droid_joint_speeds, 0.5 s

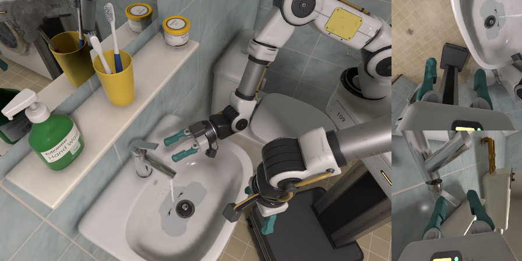R joints 28 62 27 107 -22 -57 -17, 617 -167 1027, 97 17 -18, -18 98 0, 39. L joints -14 29 1 96 -1 55 15, 486 68 1102, 0 0 -100, 0 -100 0, 72. Torso joints 781. Camera 684 226 1665, -18 -56 -81, -96 28 3

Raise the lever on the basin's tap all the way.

[0.15, -0.16, 0.01, 0.43, -0.04, -0.23, -0.05, 0.00, 0.00, 0.00, 0.00, -0.01, 0.00, 0.01, 0.00, 0.00, -0.003]
